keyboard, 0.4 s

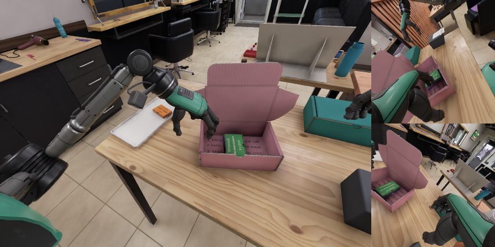R 368 261 249, -18 98 -1, -7 0 100, 62, tips 15 8 124, 21 85 125, 4 86 125, -13 86 121, -27 88 109. L 2 323 315, 2 100 1, -99 1 10, 69, tips 15 -5 125, 24 -89 126, 7 -89 125, -10 -41 66, -22 -39 60. Base. Head 22 33. Camera 435, -4 67 74, 100 7 0

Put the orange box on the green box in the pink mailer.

L> a73 w33 q6
